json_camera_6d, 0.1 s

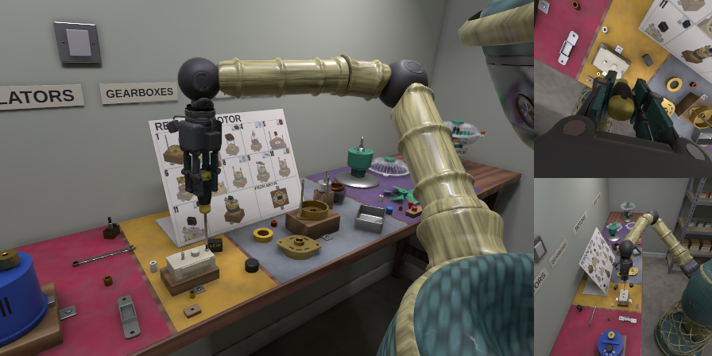R -151 14 737, -6 93 37, 64 -25 73, 31. Camera 518, 2 -93 -35
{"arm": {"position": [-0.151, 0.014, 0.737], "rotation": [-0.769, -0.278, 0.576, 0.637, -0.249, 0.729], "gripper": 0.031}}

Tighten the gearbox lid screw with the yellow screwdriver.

{"arm": {"position": [-0.149, 0.017, 0.740], "rotation": [-0.400, -0.364, 0.841, 0.915, -0.112, 0.387], "gripper": 0.022}}
